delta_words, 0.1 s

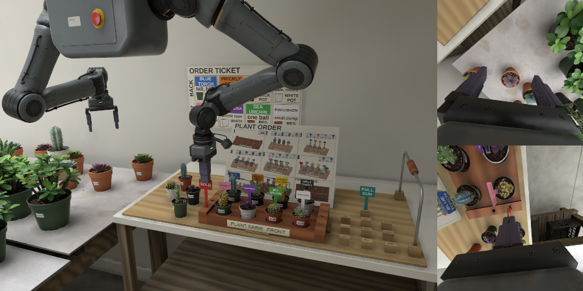R -57 411 1051, 0 100 0, -36 0 -93, 1. L -488 295 1379, 0 100 0, -92 0 -40, 94. Base. Camera 567, -1 27 96, 100 3 0

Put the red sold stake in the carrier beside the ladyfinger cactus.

R down 5 close 1
